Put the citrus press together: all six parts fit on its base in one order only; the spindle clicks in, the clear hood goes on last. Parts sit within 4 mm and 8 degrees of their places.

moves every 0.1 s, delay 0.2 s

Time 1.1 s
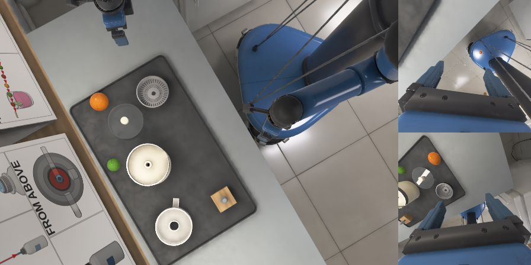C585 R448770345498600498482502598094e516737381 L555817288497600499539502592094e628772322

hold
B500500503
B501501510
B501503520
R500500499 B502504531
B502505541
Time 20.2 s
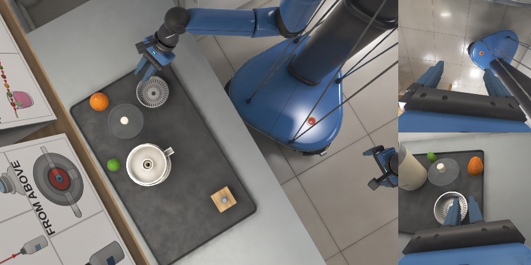C585 R456820322450569448429500570022e565788358 L641829256499600497452502588094e658783334

R494519495
R495517496
R497514497
R498510498
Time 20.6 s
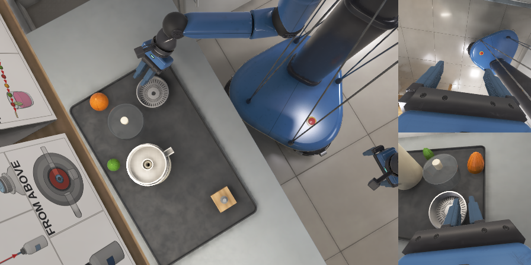C585 R454827320450569448429500570022e564788358 L641829256499600497452502588094e658783334

R499505499
hold
hold
R500500500501500500478
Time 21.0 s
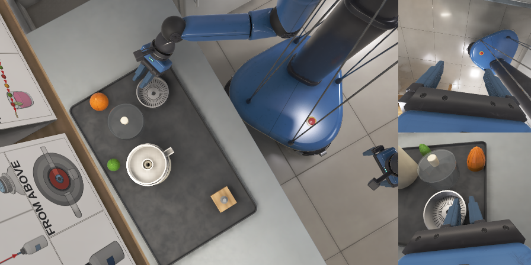C585 R453831320450569448429500570022e562788358 L641829256499600497452502588094e658783334

hold
R500500500500500500500
hold
hold
hold
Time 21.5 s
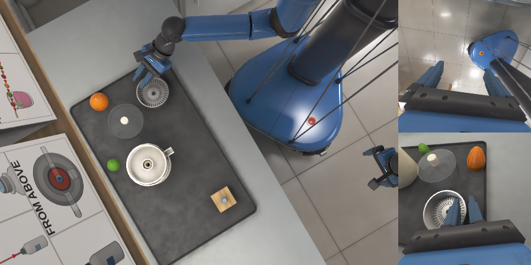C585 R453831320450570449429500570022e562788358 L641829256499600497452502588094e658783334

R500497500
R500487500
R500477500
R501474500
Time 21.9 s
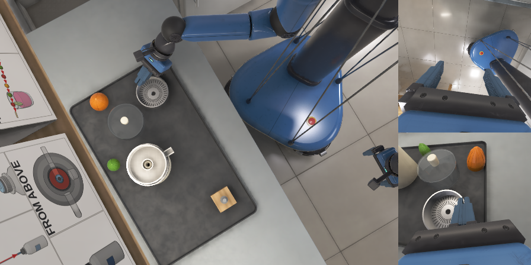C585 R453830320450570449429500570003e562788358 L641829256499600497452502588094e658783334

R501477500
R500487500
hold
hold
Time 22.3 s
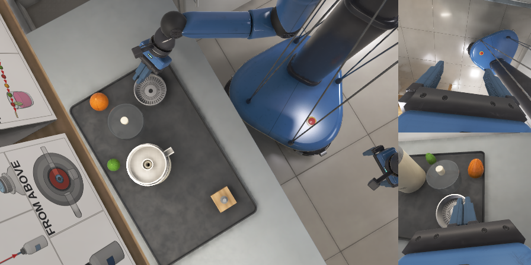C585 R454820320450570449429500570002e562788358 L641829256499600497452502588094e658783334

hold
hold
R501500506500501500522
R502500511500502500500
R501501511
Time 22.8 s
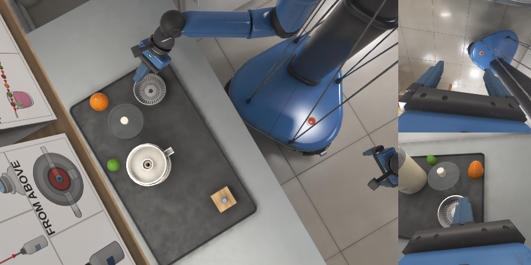C585 R453819320450570449429500570000e562788358 L641829256499600497452502588094e658783334

R501502507500501500500
R500501504
R500500502
R500500501
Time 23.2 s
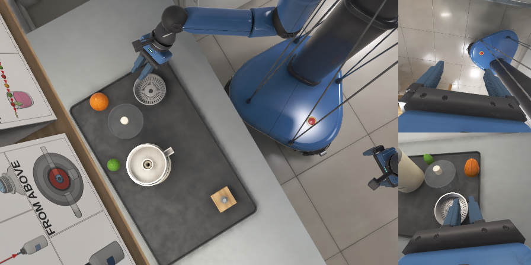C585 R454820324449570450430500572022e563788358 L641829256499600497452502588094e658783334

hold
hold
hold
R498509498
R496517496
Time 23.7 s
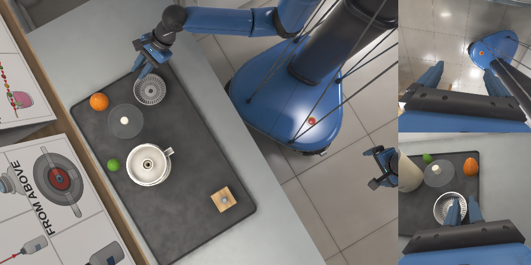C585 R454820324448570450430500572022e563788358 L641829256499600497452502588094e658783334

R496519495
R496517496
R496513497
R497510498
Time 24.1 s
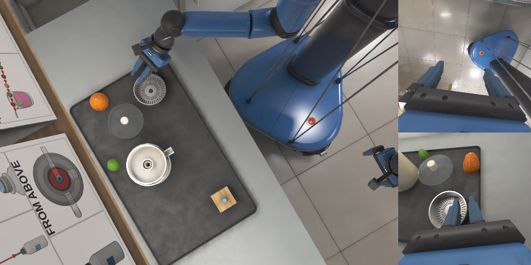C585 R452827323449570450430500572022e562788358 L641829256499600497452502588094e658783334

hold
R500501499
hold
R500500500500500500478
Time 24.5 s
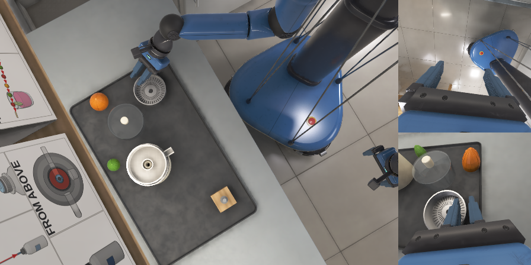C585 R451831322448570450430500572022e561788358 L641829256499600497452502588094e658783334

hold
hold
hold
hold
hold
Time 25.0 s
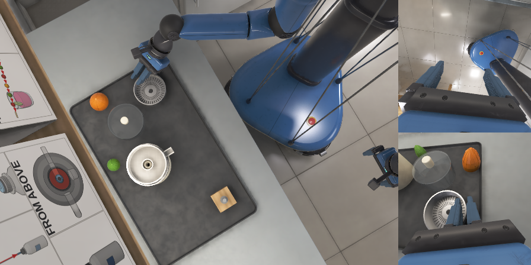C585 R451831322448569450430500572008e561788358 L641829256499600497452502588094e658783334

R500493500
R500481500
R500474500
R501475500
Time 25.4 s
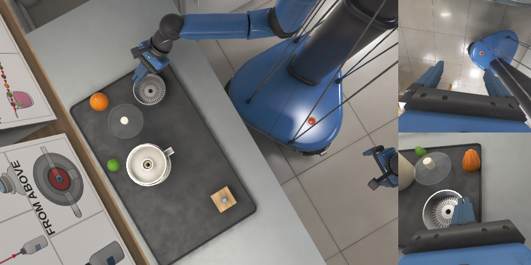C585 R451828322448570450430500572002e561788358 L641829256499600497452502588094e658783334

R500482500
R500492500
hold
R500500500
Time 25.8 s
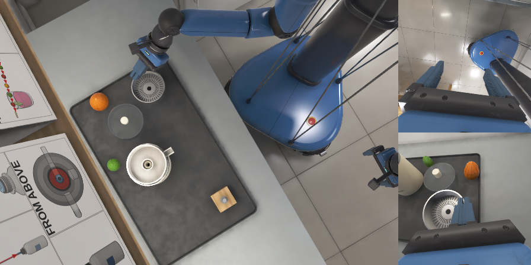C585 R451819322448569450430500572002e561788358 L641829256499600497452502588094e658783334

hold
R500493496
R500483488500498500500
R500471480500497500500
R500462474500496500500
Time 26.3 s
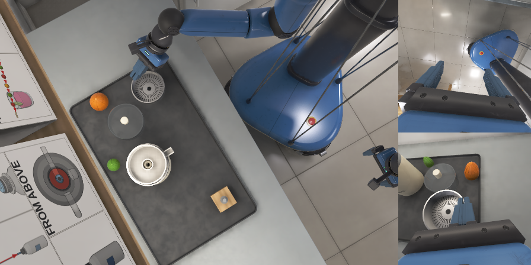C585 R451818321448570450430500572002e560788358 L641829256499600497452502588094e658783334

R500457469500496500500
R500458467500496500500
R500461463500495500500
R500465459499495501500
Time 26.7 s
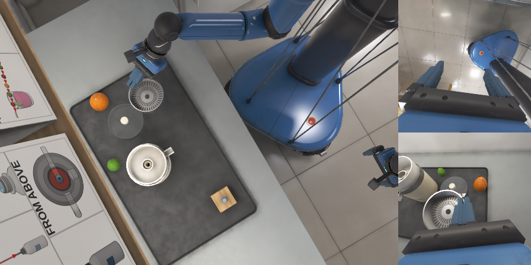C585 R451803310451570448427499568002e554788357 L641829256499600497452502588094e658783334

R500476454499495501500
R500489449500494500500
R500499447500494500500
R500504446500495500500
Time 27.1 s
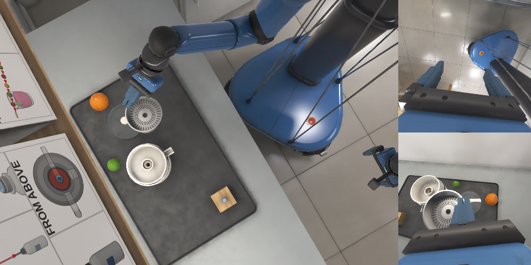C585 R452788292454569444422499563002e543787352 L641829256499600497452502588094e658783334

R500506450500496500500
R500506459500496501500
R500505470
R500503482499499500500
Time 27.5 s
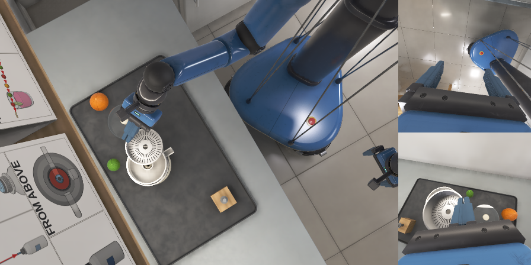C585 R452789269459570442417498556002e536784343 L641829256499600497452502588094e658783334

R500502491
R500500495500499500500
R500500498
hold
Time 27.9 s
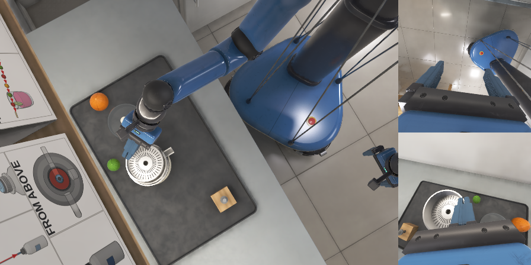C585 R453791259460569440416498554002e534783339 L641829256499600497452502588094e658783334

hold
hold
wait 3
R501500501
hold
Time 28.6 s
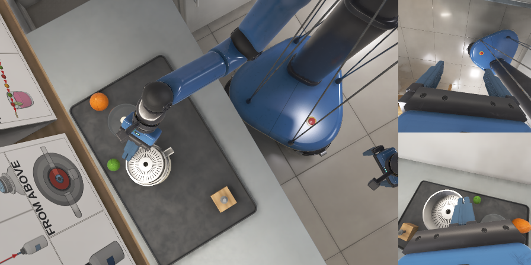C585 R453791258460569440416498554002e534783339 L641829256499600497452502588094e658783334

hold
hold
R500506500
R500513500
R500514500
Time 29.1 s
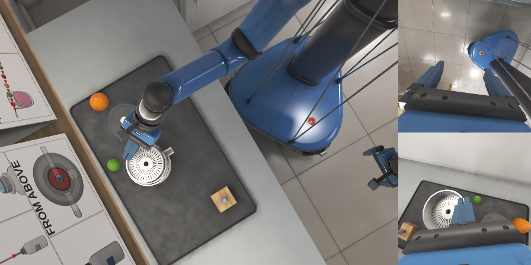C585 R453791259460569440416498554002e534783339 L641829256499600497452502588094e658783334

R500512500
R500510500
R501508500
R501505500
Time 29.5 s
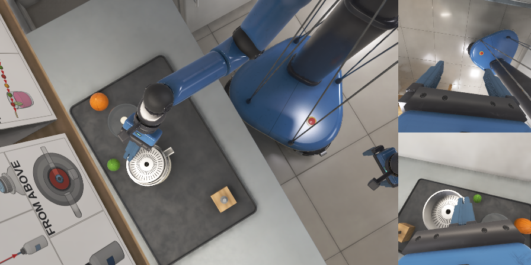C585 R453797258460569440416498554002e535784340 L641829256499600497452502588094e658783334

hold
hold
R500500500500500500512
hold
hold
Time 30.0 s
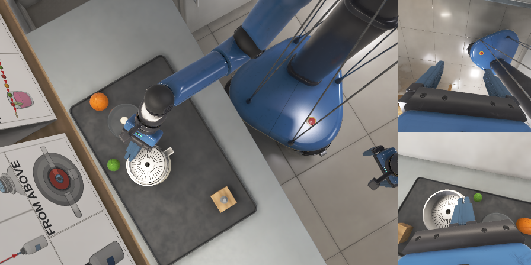C585 R453800258460569440416498554002e536784341 L641829256499600497452502588094e658783334

hold
hold
hold
R504488503500500500518
R510477503500499500500
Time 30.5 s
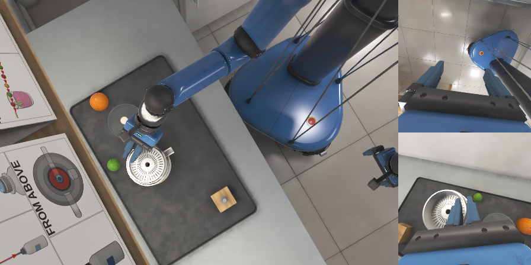C585 R453800258460569440416498554014e536784341 L641829256499600497452502588094e658783334

R524477495499496500500
R537482485499492500500
R545489479499490500500
R547496477499489500500
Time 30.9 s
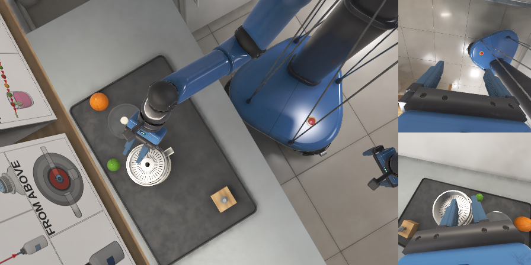C585 R458792258461569439414498552032e537784341 L641829256499600497452502588094e658783334

R547504476499489500500
R546511477499489499500
R544515478499490499500
R543519480499491500500
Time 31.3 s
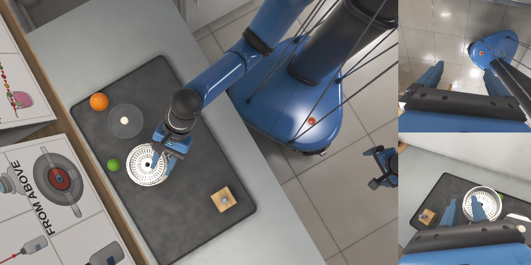C585 R479790249471568433407498538032e544786342 L641829256499600497452502588094e658783334

R542521480499491500500
R542522480499491499500
R542522480499491499500
R541522481499491500500
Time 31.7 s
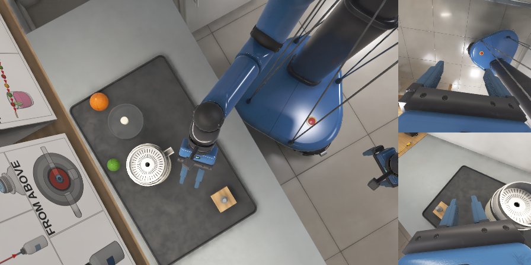C585 R498799240482568429403499524032e550787345 L641829256499600497452502588094e658783334

R535519483499492500500
R528515487499493499500
R519510492499495499500
R511506495499497500500
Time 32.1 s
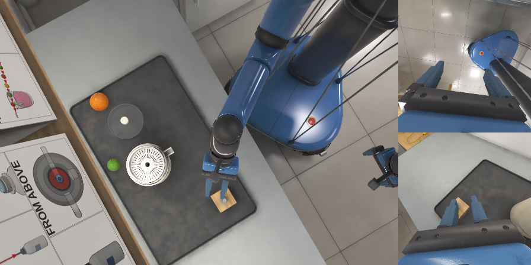C585 R516808232491567426401499511032e553788347 L641829256499600497452502588094e658783334

R506503497
R503501499500499500500
hold
R500500500
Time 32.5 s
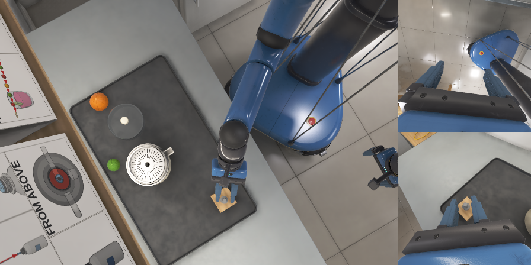C585 R522811230495566425400500506032e553788347 L641829256499600497452502588094e658783334

hold
hold
R500508497
R500517494
R500519493
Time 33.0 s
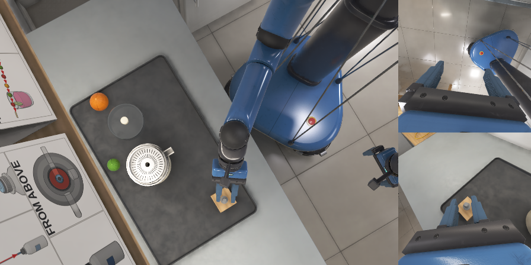C585 R522812229496566425400500506032e553788347 L641829256499600497452502588094e658783334

R500517494
R500514495
R500510496
R500505498
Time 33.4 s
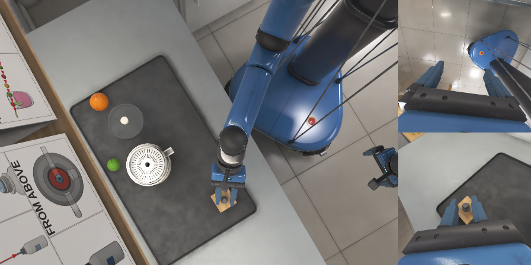C585 R522820226496566425400500506032e553787345 L641829256499600497452502588094e658783334

hold
hold
R500500500500500500468
hold
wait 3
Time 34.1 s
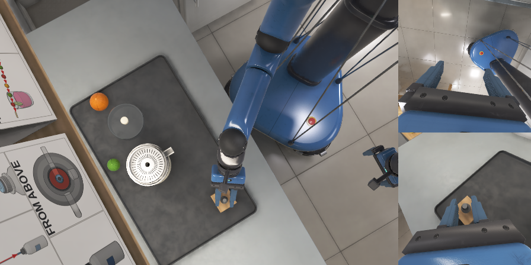C585 R522822226496566425400500506032e553787344 L641829256499600497452502588094e658783334

hold
hold
hold
R500498500
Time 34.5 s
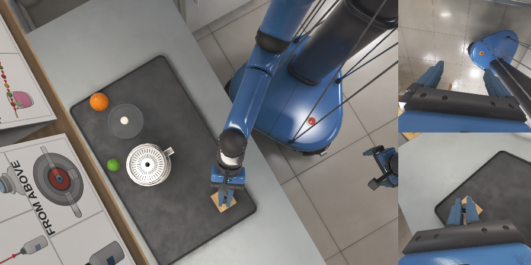C585 R522822226496566425400500506012e553787344 L641829256499600497452502588094e658783334

R500491500
R500483500
R500478500
R500478501
R500481500
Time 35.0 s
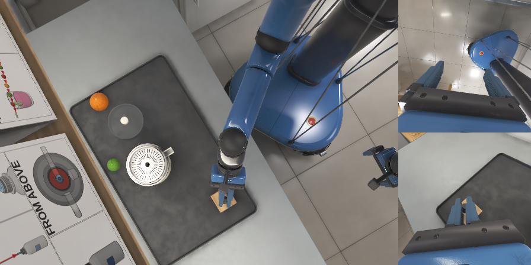C585 R522818226496566425400500506012e553787344 L641829256499600497452502588094e658783334

R500486500
R500492500
hold
hold
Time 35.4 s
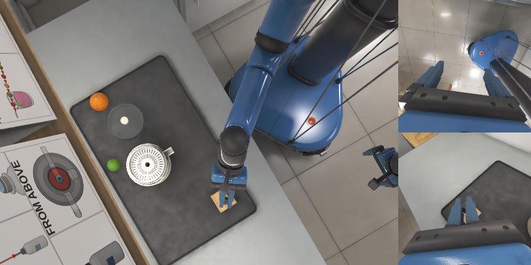C585 R522810226496566425400500506012e552787343 L641829256499600497452502588094e658783334

hold
R491491504500503500500
R481482509500505500500
R472475513500507500500
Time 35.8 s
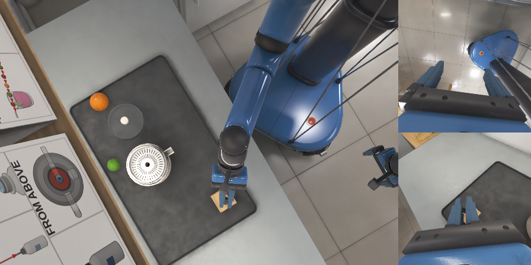C585 R522809226495566425400500506012e552787343 L641829256499600497452502588094e658783334

R466470516500508500500
R463467517500509500500
R462467517500510500500
R462469517501509500500
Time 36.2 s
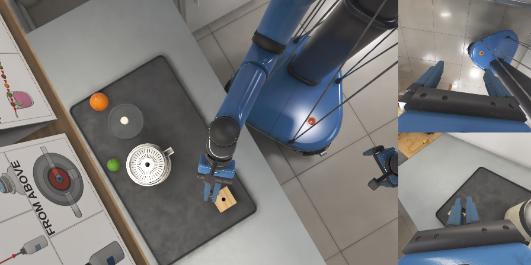C585 R509797232487566426401500517012e550787342 L641829256499600497452502588094e658783334

R462469517501508500500
R460472518500509500500
R458478520500510500500
R456487521500511501500
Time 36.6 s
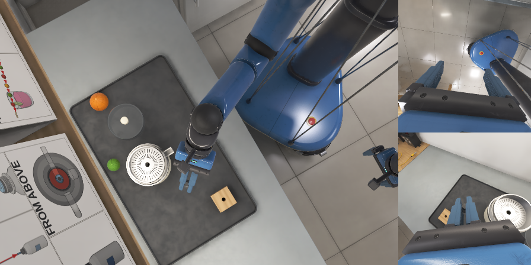C585 R491783239478566429405500530012e545785338 L641829256499600497452502588094e658783334

R455496522500511501500
R461501519500509500500
R470503515500506500500
R481503509500504500500
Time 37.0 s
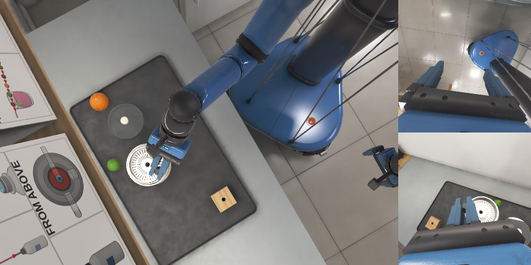C585 R472779248466566433411500545012e538784336 L641829256499600497452502588094e658783334

R489502505500503500500
R494501503
R497500502
hold
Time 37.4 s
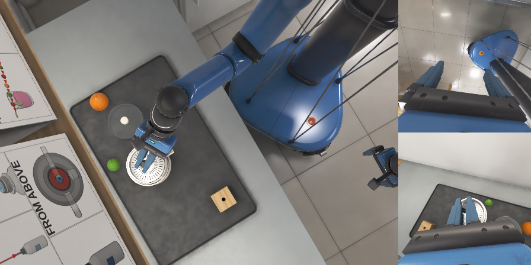C585 R464780251463566435413501550012e535783336 L641829256499600497452502588094e658783334

hold
hold
R500511500
R500521500
R501522500
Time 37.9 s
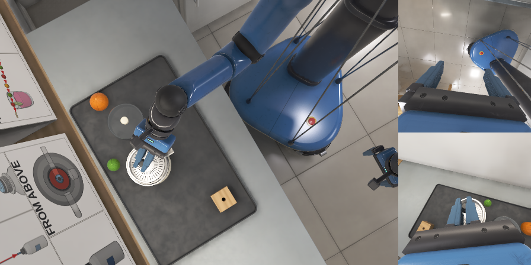C585 R463780251463566435413500550012e535783336 L641829256499600497452502588094e658783334

R501518500
R500515501
R500512501
R500511500
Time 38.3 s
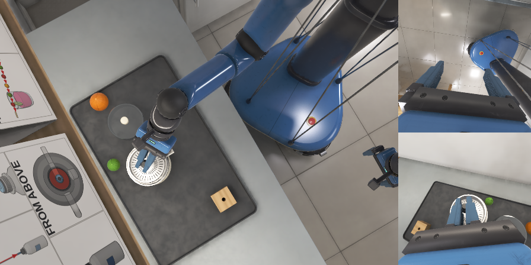C585 R463789251463566435413500550012e538784339 L641829256499600497452502588094e658783334

R500511500
R500512500
R500514500
R500516500
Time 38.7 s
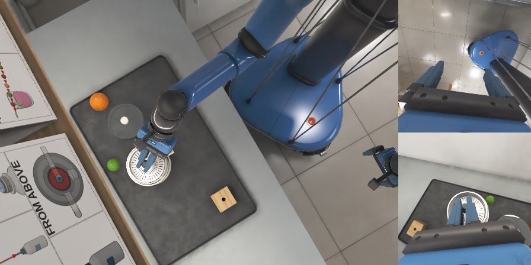C585 R463794251463566435413500550012e539785340 L641829256499600497452502588094e658783334

R501516500
R501514501
R500511501
R500509500
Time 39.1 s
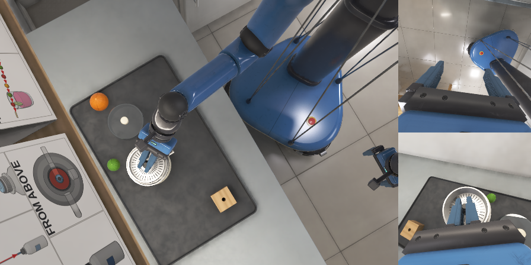C585 R463801251463566435413500550012e541785342 L641829256499600497452502588094e658783334

R500511500
R500512500
R500511500
R500507500
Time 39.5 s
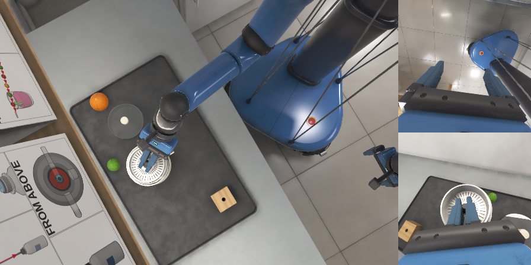C585 R463803251462565434413500550012e542786343 L641829256499600497452502588094e658783334

R500504500
R500500500501500499500
R501497500
R501496500
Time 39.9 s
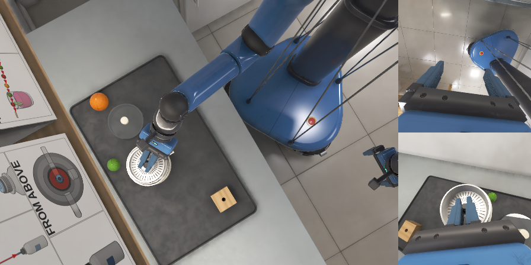C585 R463803251462566435413500550012e542786342 L641829256499600497452502588094e658783334

hold
hold
R500498500
R500500500500500500514
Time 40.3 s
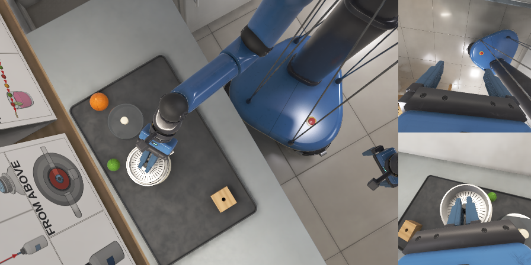C585 R463803251463566435413500550012e542786343 L640829256499600497452502588094e658783334

hold
hold
hold
hold
